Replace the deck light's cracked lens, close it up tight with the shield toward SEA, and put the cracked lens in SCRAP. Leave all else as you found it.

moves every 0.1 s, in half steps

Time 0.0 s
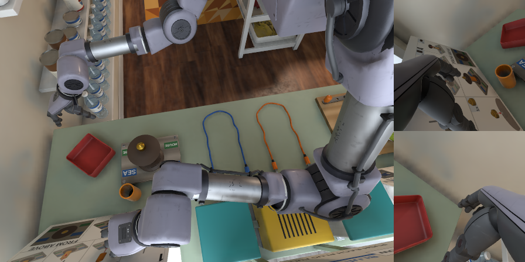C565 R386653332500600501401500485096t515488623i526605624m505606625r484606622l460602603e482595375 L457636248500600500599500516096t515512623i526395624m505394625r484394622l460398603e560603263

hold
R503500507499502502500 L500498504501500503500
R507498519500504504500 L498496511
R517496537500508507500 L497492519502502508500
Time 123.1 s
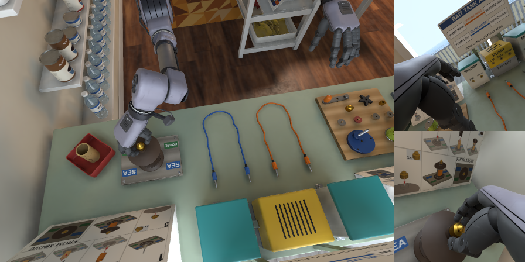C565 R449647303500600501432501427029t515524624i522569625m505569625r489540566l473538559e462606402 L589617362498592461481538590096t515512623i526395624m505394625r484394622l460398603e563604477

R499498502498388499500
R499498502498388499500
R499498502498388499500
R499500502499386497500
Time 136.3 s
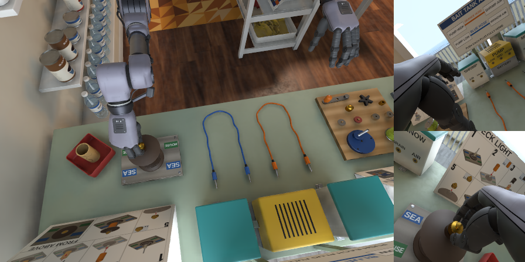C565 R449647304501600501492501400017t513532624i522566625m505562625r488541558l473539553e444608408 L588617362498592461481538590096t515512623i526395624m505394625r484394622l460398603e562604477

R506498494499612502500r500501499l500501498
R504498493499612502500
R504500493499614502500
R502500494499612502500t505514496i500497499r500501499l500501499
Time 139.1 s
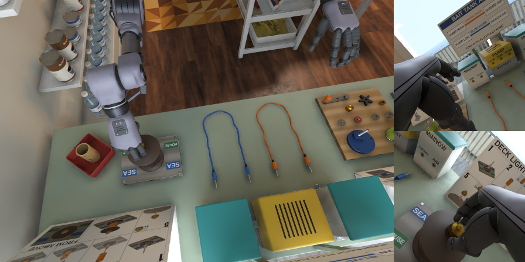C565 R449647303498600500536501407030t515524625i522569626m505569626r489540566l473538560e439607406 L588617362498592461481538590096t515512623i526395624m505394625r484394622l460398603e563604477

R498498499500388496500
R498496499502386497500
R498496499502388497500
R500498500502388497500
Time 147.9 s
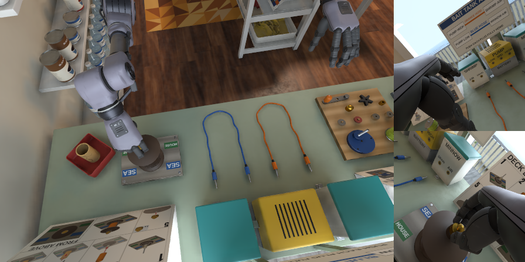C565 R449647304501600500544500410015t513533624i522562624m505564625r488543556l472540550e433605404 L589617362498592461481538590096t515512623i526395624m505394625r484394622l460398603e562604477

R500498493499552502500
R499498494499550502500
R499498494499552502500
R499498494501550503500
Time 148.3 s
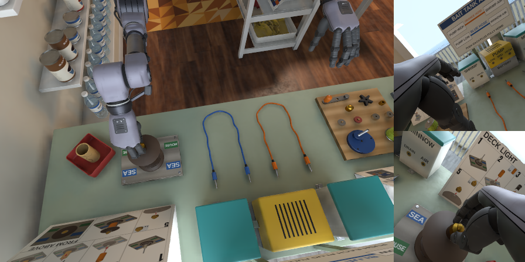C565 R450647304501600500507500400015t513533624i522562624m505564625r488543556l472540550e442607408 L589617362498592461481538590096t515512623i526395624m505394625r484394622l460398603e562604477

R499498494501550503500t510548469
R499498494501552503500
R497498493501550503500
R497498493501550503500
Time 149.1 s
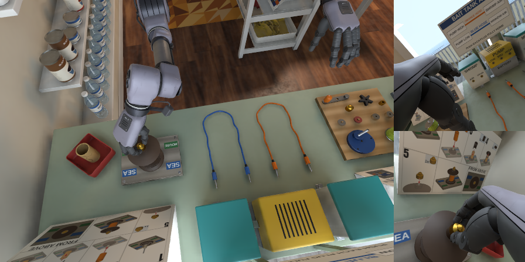C565 R450647303501600500436501423015t514533624i522562624m505564625r488543556l472540550e460607404 L589617362498592461481538590096t515512623i526395624m505394625r484394622l460398603e562604477

R496498495501552503500
R495498497501552503500
R495498497501550503500t511548468
R495498497502550501500
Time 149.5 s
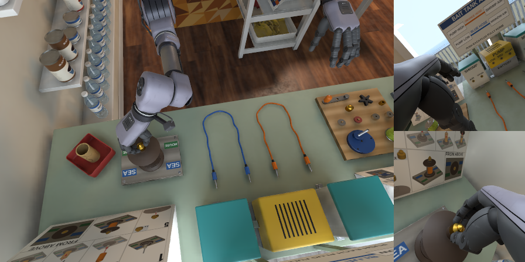C565 R450647303501600499412500452015t514533624i522562624m505564625r488543556l472540550e465604398 L589617362498592461481538590096t515512623i526395624m505394625r484394622l460398603e562604477

R495498497502552501500
R497498498502552504500
R497498498503552502500
R496498500502550501500
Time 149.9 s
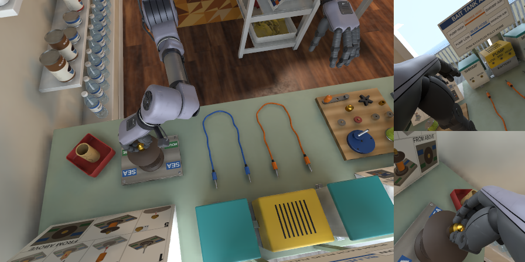C565 R449647303501600500401501489015t515533624i522562624m505564625r488543556l472540550e468600389 L589617362498592461481538590096t515512623i526395624m505394625r484394622l460398603e562604477

R496496500502552501500
R496498500502552501500
R496498500502552501500
R496498502502552501500t510548469i498479491m500472484
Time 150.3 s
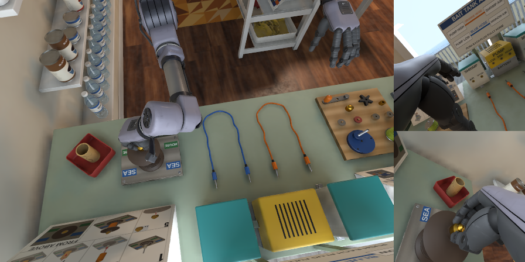C565 R449647302500600499404500527015t513533623i522562624m505565625r488543556l472540550e469594378 L589617362498592460481538590096t515512623i526395624m505394625r484394622l460398603e562604477

R496498502502552501500
R496498502502544501500
R498496503503530499500
R498496503503522499500
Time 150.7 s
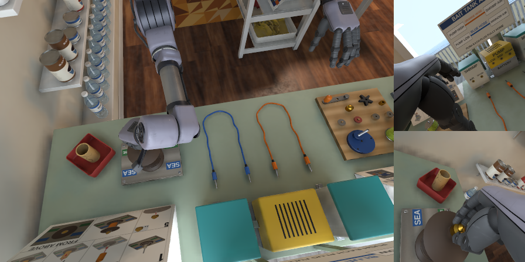C565 R449647302500600500415500552015t510533623i522561624m505565625r488543556l472540550e468588370 L589617362498592460481538590096t515512623i526395624m505394625r484394622l460398603e562604477

R498498503503518499500t516548468m500471483
R500498504500518500500
R500496504500518500500
R500498504503514499500
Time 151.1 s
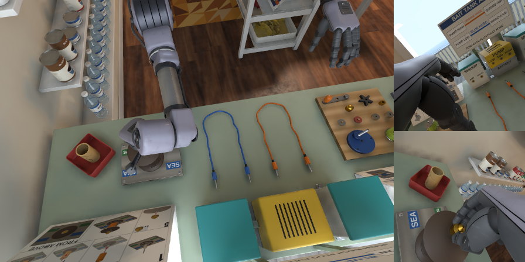C565 R449647302500600499421500562015t511533623i522561624m505565625r488543556l472540550e468585367 L589617362498592460481538590096t515512623i526395624m505394625r484394622l460398603e562604477

hold
hold
R500498504500500500500
R500498504500486500500
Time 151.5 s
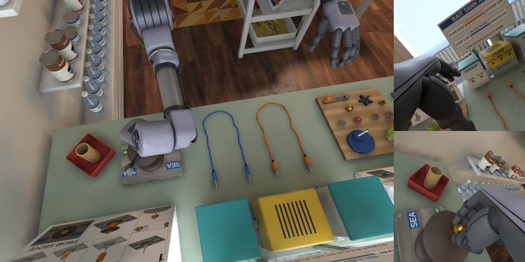C565 R449647302500600500421500562015t511533623i522561624m505565625r488543556l472540550e468584366 L589617362498592461481538590096t515512623i526395624m505394625r484394622l460398603e562604477

R500498504500474500500t514540479i499484494m500477489
R498498503502480501500t504515495i500494498m500492497
Rt498500500i500499500m500501500
R499498502t497500499i500501500
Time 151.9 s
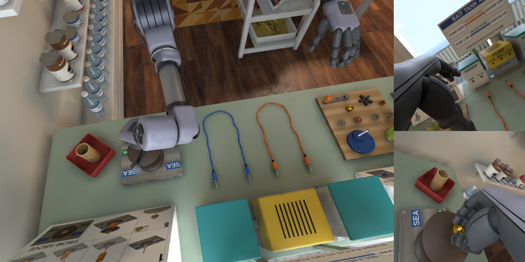C565 R449647302500600500415500552019t511530624i522562625m505566625r488543556l472540550e468587370 L589617362498592461481538590096t515512623i526395624m505394625r484394622l460398603e562604477

Rt499501499m500501500
Rt500501499i500501500m500501500
Rt500500499i500503500m500503500
Rt501494500i501508500m500506500r500499503l500499503
Rt503489500i501513500m500509500r500498506l501498505
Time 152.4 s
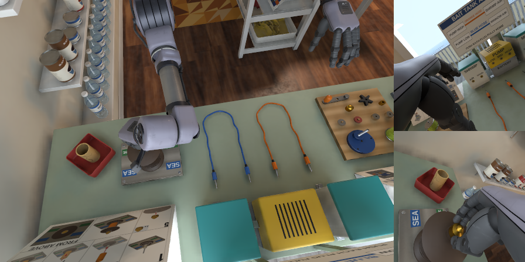C565 R449646303500600500415500552025t511528623i522567625m505569625r488543556l472540551e468587370 L589617362498592461481538590096t515512623i526395624m505394625r484394622l460398603e562604477

Rt504490501i501509501r500497507l501497506
Rt503496501i500504501m500502500r500498506l500499505
Ri500499500m500499500r500499504l500500504
R500496500498498499500t500499500i500501500m500501500
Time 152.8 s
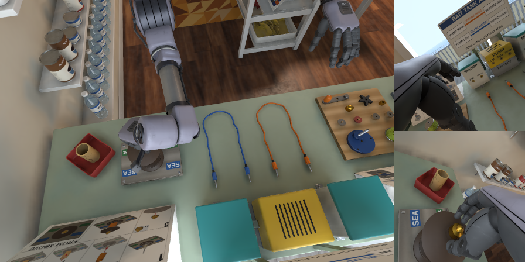C565 R449647303500600500415500552041t515519624i523575626m505575625r489540564l473538558e468587370 L589617362498592461481538590096t515512623i526395624m505394625r484394622l460398603e562604477

R500476500494494501500t500495500i500505500m500505500r500500502
R498456503489488502500t500491500i501508500m500508500
R490448512483482504500t500489500i501510500m500510500
R477450521478478505500t500489500i501511500m500511500
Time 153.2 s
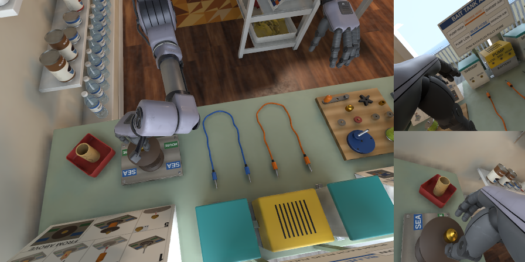C565 R448639303499600492411502545057t515511624i524583626m505583626r489540566l473538559e468593377 L589617362498592461481538590096t515512623i526395624m505394625r484394622l460398603e562604477

R467462529476476508500t500489500i501511500m500511500
R461470532473474509500t500492500m500508500
R457474534474474507500t500495500
R454474535474474507500
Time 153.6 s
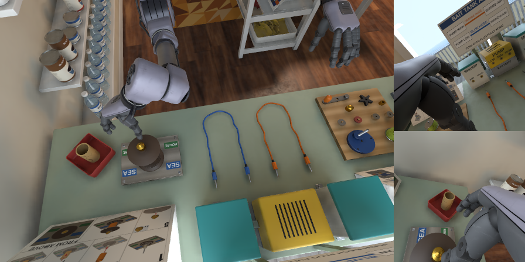C565 R440631309497596473404504526079t515500624i525593626m505594626r489540566l473538559e464603395 L589617362498592461481538590096t515512623i526395624m505394625r484394622l460398603e563604477

R457476534473474509500
R457478534473474509500
R461480532477476507500
R467480526480480506500
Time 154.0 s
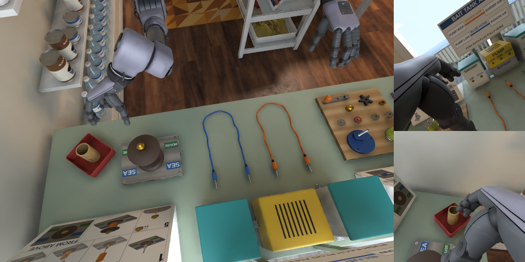C565 R431626316498589455400502507080t515499624i525594626m505594626r489540566l473538559e456609413 L589617362498592461481538590096t515512623i526395624m505394625r484394622l460398603e563604477

R481488514488488504500
hold
hold
hold
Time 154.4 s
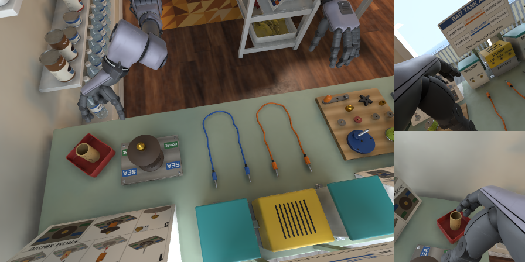C565 R429624317499587450400500501080t515499624i525594626m505594626r489540566l473538559e453610418 L589617362498592461481538590096t515512623i526395624m505394625r484394622l460398603e562604477

hold
hold
hold
R499500502
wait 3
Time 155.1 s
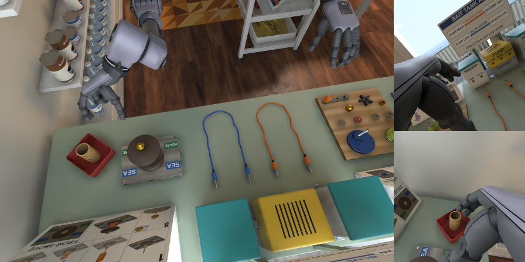C565 R429624318499587450400500502080t515499624i525594626m505594626r489540566l473538559e453610418 L589617362498592461481538590096t515512623i526395624m505394625r484394622l460398603e562604477

hold
hold
hold
hold
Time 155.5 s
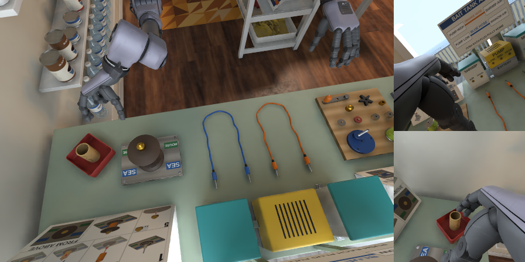C565 R429624318499587450400500502080t515499624i525594626m505594626r489540566l473538559e452610418 L589617362498592461481538590096t515512623i526395624m505394625r484394622l460398603e562604477

done
